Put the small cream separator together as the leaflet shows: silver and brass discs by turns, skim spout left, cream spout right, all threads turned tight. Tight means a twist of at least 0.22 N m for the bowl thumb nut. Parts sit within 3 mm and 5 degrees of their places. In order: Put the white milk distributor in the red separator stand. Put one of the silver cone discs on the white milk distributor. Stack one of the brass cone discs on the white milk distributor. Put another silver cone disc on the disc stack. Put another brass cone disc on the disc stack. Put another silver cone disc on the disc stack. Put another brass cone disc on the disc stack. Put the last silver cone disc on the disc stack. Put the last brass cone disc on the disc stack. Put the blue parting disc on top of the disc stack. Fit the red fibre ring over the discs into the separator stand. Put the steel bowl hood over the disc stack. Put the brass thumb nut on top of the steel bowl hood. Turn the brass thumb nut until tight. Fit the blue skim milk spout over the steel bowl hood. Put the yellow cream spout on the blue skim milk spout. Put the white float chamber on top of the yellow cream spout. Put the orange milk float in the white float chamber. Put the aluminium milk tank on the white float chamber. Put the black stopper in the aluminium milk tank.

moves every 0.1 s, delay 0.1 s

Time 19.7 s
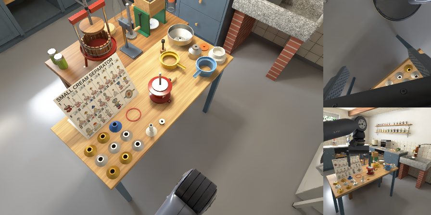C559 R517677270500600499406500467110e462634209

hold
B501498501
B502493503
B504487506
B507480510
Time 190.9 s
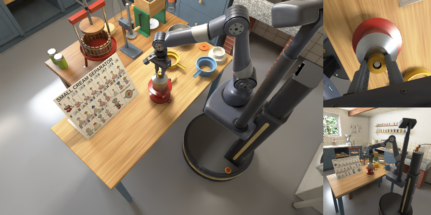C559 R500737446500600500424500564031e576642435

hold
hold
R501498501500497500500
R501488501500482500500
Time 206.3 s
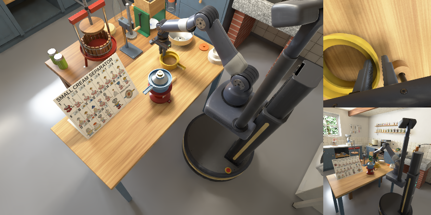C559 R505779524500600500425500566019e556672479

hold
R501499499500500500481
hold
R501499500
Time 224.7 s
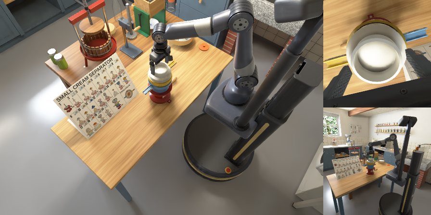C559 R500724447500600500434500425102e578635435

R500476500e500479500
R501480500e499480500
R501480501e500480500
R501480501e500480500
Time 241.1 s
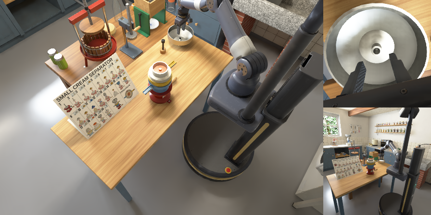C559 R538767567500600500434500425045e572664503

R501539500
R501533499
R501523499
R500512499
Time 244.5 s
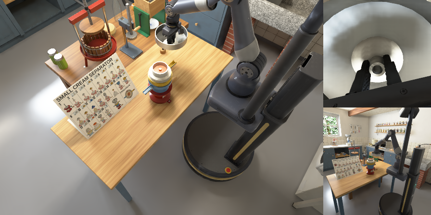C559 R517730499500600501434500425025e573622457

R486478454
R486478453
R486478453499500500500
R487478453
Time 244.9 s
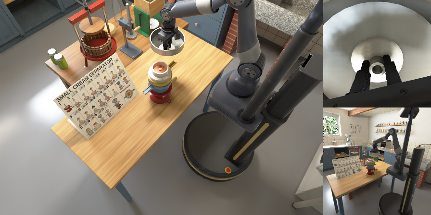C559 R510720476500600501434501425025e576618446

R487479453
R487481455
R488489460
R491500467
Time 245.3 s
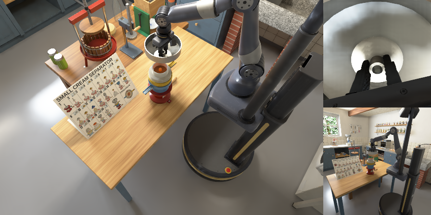C559 R504712458500600501434500425025e577616438

R495513480
R498520492
R500514498
hold
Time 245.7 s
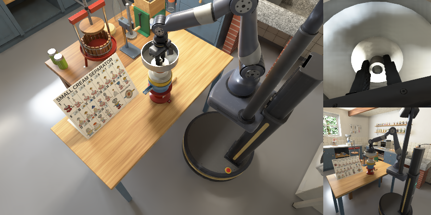C559 R500715446500600500434500425025e574617435

hold
hold
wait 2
R502499502
hold
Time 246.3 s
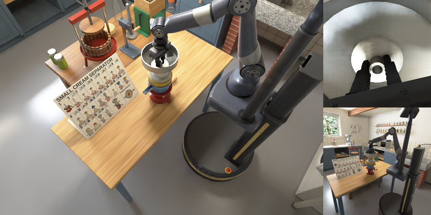C559 R500717446500600500434500425025e573618435

hold
R501498501
hold
R501500501
R501506500
R502512501
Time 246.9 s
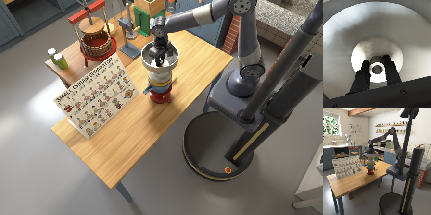C559 R500717446500600500434500425025e573618435

R502511501
R502507501
R501503500
R501501500500500500512
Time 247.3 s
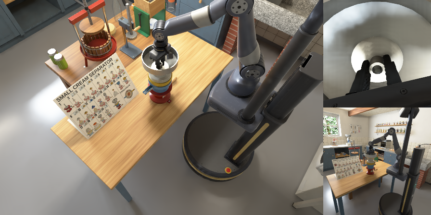C559 R501722446500600500434500425025e571619436

hold
hold
hold
hold
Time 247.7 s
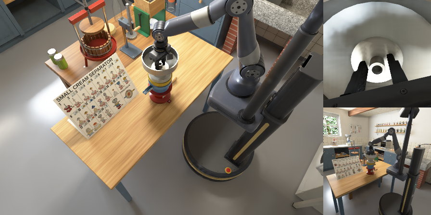C559 R500722446500600500434500425037e571619436

hold
R501482500
R501465500
R502452501
R502448502
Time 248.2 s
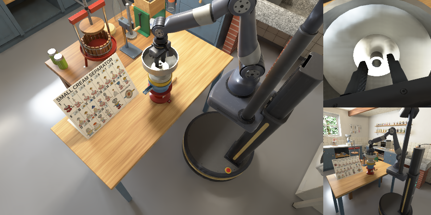C559 R500715446500600500434500425037e574617435

R501449510
R502458520500500500508
R503477535
R504495546
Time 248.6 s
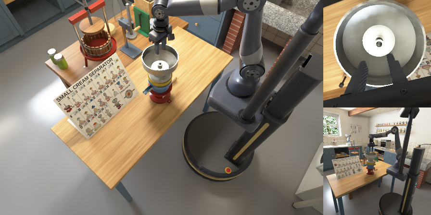C559 R501694451500600500434500425038e581614435

R504510553
R504519553
R504523553
R504523551
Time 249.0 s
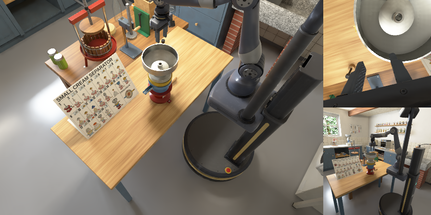C559 R502697472500600500434500425045e578616443

R505524551
R505524551
R504523551
R504523551
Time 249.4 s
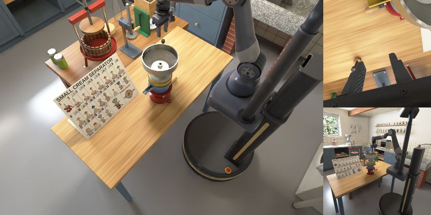C559 R503706492500600499434500425045e572622454

R504524551
R505524551
R505526549
R504529546
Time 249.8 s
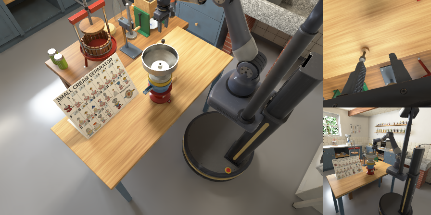C559 R505718517500600499434500425045e566631467

R503535541
R503540536
R503547528
R503549519
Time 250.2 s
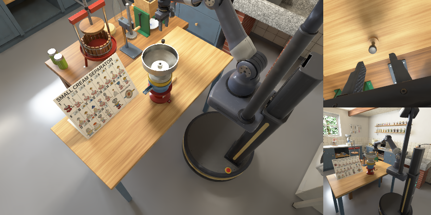C559 R506734536500600499434499425045e561644481

R502544510
R501534503
R500518500
R501506499
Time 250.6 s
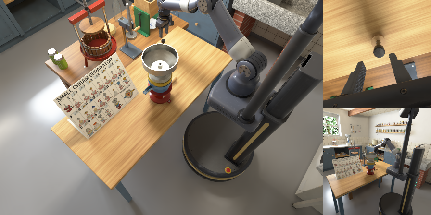C559 R506751541500600499434500425045e558655487

hold
hold
hold
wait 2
R500499498
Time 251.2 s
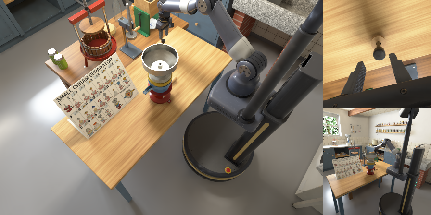C559 R507754541500600500434500425045e557655488

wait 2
R501499500
hold
R501504499
R500512497
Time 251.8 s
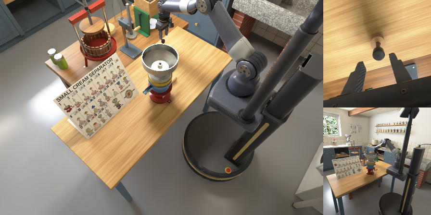C559 R506754541500600500434500425045e557655488

R499519496
R500523497
R501519499
R501512500
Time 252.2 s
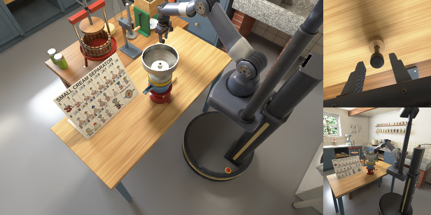C559 R506762540500600500434500425045e556659489

R501505500
hold
hold
R500499500501500500467
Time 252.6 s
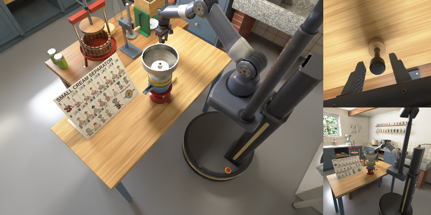C559 R506766540500600500434500425045e555661489

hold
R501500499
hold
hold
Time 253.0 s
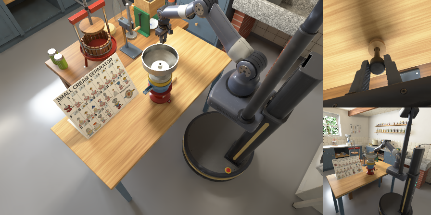C559 R506766540500600500434500425025e555661489

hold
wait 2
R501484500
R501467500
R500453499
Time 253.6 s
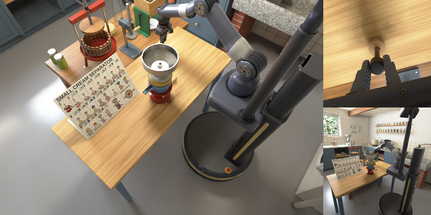C559 R506761540500600500434500425025e555659489

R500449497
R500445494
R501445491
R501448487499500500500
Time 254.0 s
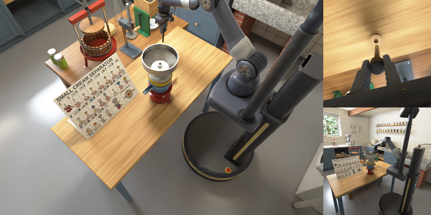C559 R506739538500600501434500425024e560648483

R501448483
R500450479
R500453475
R500455470
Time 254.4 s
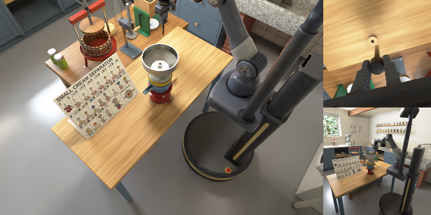C559 R506717530500600500434500425024e564637476

R501457466
R500460461
R500465459
R500468457
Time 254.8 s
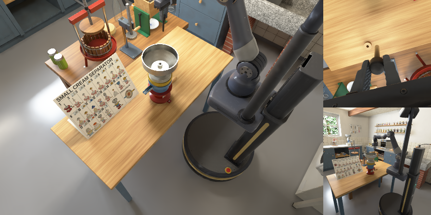C559 R505699515500600500434500425024e570627464

R500471454
R501474451
R500477451
R500478450
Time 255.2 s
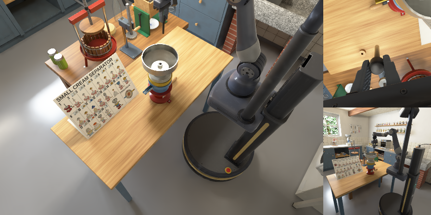C559 R505687494500600501434500425024e576619452

R500479450
R500479450
R500480450
R500486449
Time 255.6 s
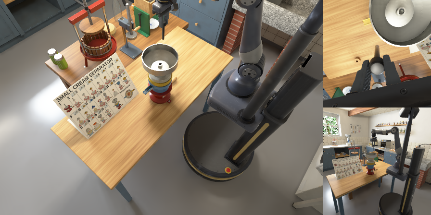C559 R505677472500600501434500425024e582615442

R501495450
R501511460
R500526472
R500532486
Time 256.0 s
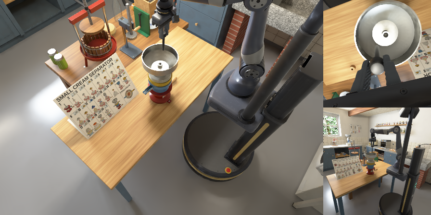C559 R505679453500600501434501425024e587613435

R501530495
R501518499
R501505500
hold
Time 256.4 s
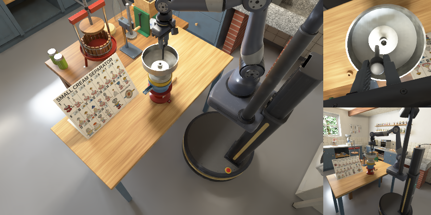C559 R504689450500600500434500425024e585613435

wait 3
R501500502
hold
hold
R502499501
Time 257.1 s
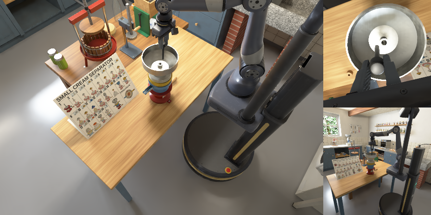C559 R504690451500600500434500425024e585613435

hold
hold
R494504494
R489508488
R491511490
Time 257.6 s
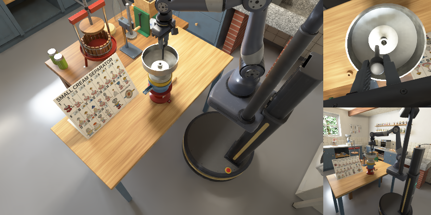C559 R503690450500600500434500425024e584613435

R497511495
R500512499
R501513500
R501513500
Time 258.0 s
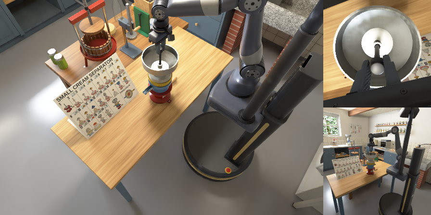C559 R501695447500600500434500425024e581614434

R502514501
R501516501
R501516501
R501515501
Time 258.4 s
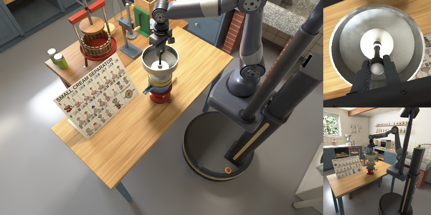C559 R501699447499600500434500425024e580615435

R501514501
R501511501
hold
hold
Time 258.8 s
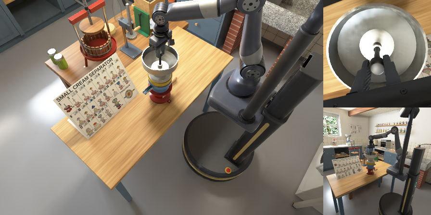C559 R501701447499600500434500425024e580615435

R501512501
R501513501
R502514501
R502515501
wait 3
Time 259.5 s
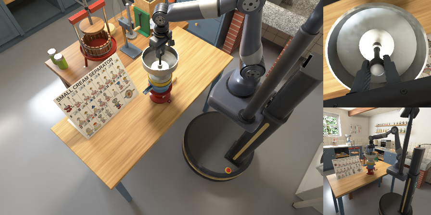C559 R501701447498600500434499425025e580615435

R502514500
R502515500
R502516500
hold
hold
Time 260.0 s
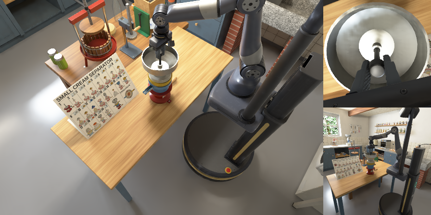C559 R501702447498600501434499425025e579615435

R502513501
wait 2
R502514501
R502516501
hold
R502515500
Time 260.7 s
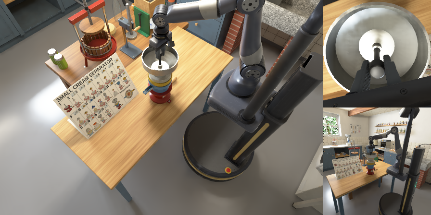C559 R501703447498600501434499425025e579615435

hold
hold
hold
R502514501
R502515501
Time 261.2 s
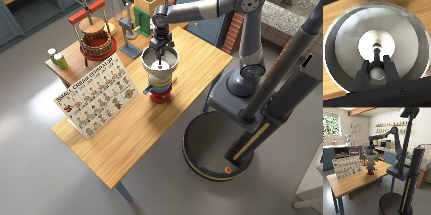C559 R501704447499600501434499425024e579615435

R502515501
R502514501
hold
hold
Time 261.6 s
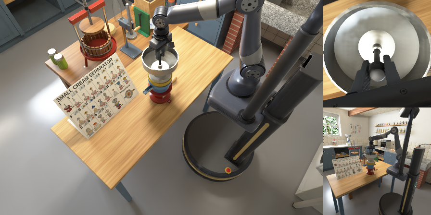C559 R501705447499600501434499425025e578615435

hold
R502514500
R502515501
R502515501
R502515501
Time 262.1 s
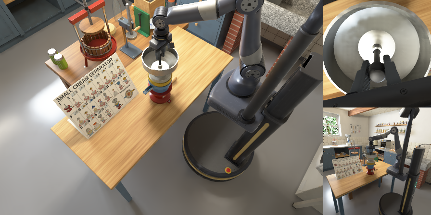C559 R501705447498600501434499425025e578615435

hold
hold
hold
hold
